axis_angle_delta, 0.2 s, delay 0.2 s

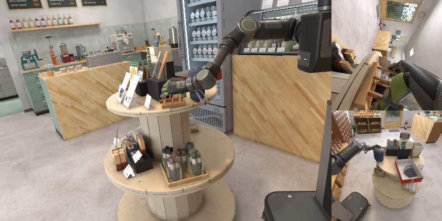R 673 -61 933, 34 -77 -54, 94 25 24, 83, tips 16 -7 111, 25 101 109, 6 89 114, -12 88 111, -28 87 96. Camera 531 967 1230, 16 -93 -34, -98 -13 -12

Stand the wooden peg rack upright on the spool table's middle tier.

position: 0.0 0.0 0.0; gripper: 6.6; thumb: 0.0 2.2 0.3; index: -0.1 -1.0 0.3; middle: 0.0 -0.3 0.0; ring: 0.0 0.7 0.0; little: 0.0 0.5 -0.2
